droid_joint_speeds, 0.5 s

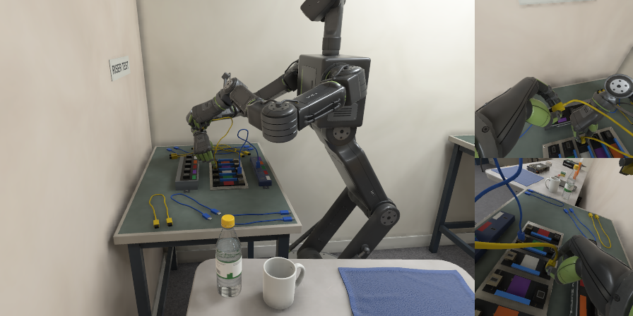R joints 52 26 -57 70 92 -81 -46, 461 -85 52, -34 0 -94, 10 99 -3, 0, tips 17 37 123, 16 57 125, 7 45 63, -10 43 56, -22 41 51. L joints 75 36 -76 115 -138 65 -82, 507 2 243, 9 -55 -83, -100 -8 -5, 12, tips 15 -32 124, 24 -59 125, 6 -59 125, -11 -43 56, -22 -42 51. Torso joints 457. Base. Camera 500 1186 553, -10 -93 -35, -99 11 -1

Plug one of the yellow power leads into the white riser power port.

[-0.02, 0.00, 0.00, -0.02, 0.00, 0.01, -0.03, 1.00, 0.002, 0.003, -0.002, 0.000, -0.002, 0.000, 0.000, 0.000, 0.000, 0.000, 0.000, 0.000, 0.000, 0.000, 0.000, 0.00, 0.00, 0.00, 0.00, 0.00, 0.00, 0.00, 1.00, 0.000, 0.000, 0.000, 0.000, 0.000, 0.000, 0.000, 0.000, 0.000, 0.000, 0.000, 0.000, 0.000, 0.000, 0.000, 0.000, 0.000, 0.000, 0.000]
